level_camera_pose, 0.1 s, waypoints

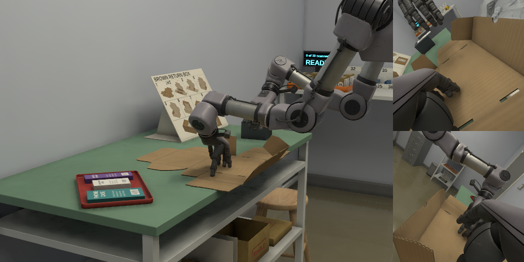R 245 406 2005, -9 98 -17, -49 -19 -85, 96, tips 15 -12 123, 26 103 125, 5 106 125, -16 105 122, -40 101 104. L 81 514 1839, 0 100 4, -44 3 -90, 96, tips 15 12 123, 26 -105 124, 5 -107 125, -16 -107 122, -40 -102 103. Base. Camera 1379, 0 21 98, 100 0 0
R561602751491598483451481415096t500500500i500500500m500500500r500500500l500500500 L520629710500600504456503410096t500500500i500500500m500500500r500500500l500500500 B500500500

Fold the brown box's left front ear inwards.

R561612751491598483450480416096t500500501i500502500r500501500l500501500 L522633709500600500456500410089t498495501m500514503
